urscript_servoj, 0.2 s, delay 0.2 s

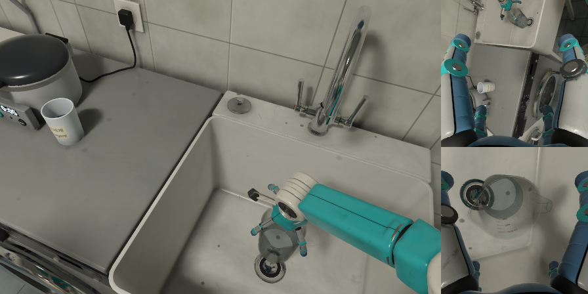R joints 42 99 -64 103 76 -52 116, 408 -593 201, 22 -21 -95, -3 -98 20, 126, tips 0 -86 114, 86 0 114, 0 87 115, -87 0 114. L joints 97 44 -21 115 -75 89 -74, 327 30 654, 18 -72 -67, -98 -12 -13, 126, tips 0 73 123, 73 0 123, 0 -73 123, -73 0 123. Torso joints 330. Camera 136 -287 899, 59 -26 -76, -38 -93 3
servoj([0.7271, 1.7293, -1.1170, 1.7901, 1.3334, -0.9147, 2.0236]) # right
rq_move(0) # right
set_thumb([0.000, -0.086, 0.114]) # right
set_index([0.086, 0.000, 0.114]) # right
set_middle([0.000, 0.087, 0.115]) # right
set_ring([-0.087, 0.000, 0.114]) # right
servoj([1.6962, 0.7733, -0.3739, 1.9987, -1.3061, 1.5462, -1.2997]) # left
rq_move(0) # left
set_thumb([0.000, 0.073, 0.123]) # left
set_index([0.073, 0.000, 0.123]) # left
set_middle([0.000, -0.073, 0.123]) # left
set_ring([-0.073, 0.000, 0.123]) # left
set_torso([0.330])

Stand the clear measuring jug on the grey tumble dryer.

servoj([0.7196, 1.7238, -1.1197, 1.7776, 1.3509, -0.9027, 2.0052]) # right
set_thumb([0.000, -0.087, 0.114]) # right
